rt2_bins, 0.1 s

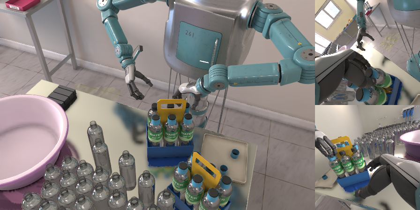R 346 -131 166, -9 81 -57, 99 11 0, 77, tips 15 1 124, 22 93 125, 4 92 125. L 381 91 224, 0 0 -100, -5 100 0, 38, tips 15 -20 124, 21 -73 125, 4 -74 125. Base. Camera 1123 385 1003, -61 -36 -71, -52 85 2

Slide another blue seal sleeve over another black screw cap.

0 128 128 128 128 128 128 49 128 128 128 128 128 128 128 128 128 127 131 134 128 128 131 146 128 128 128 128 128 128 128 128 128 128 128 128
